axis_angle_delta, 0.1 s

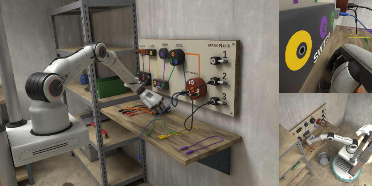R 815 216 759, 54 1 -84, 2 -100 0, 23, tips 24 35 155, 24 98 156, 9 62 105, -14 57 94, -31 56 84. Base. Camera -118 -1049 1315, 49 83 -26, 85 -52 -7

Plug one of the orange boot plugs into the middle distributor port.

position: -0.1 0.2 0.0; gripper: 2.4; thumb: 0.0 0.0 0.0; index: -0.1 0.0 0.0; middle: 0.0 0.0 0.0; ring: 0.0 0.0 0.0; little: 0.0 0.0 0.0
base: 0.0 0.0 0.0
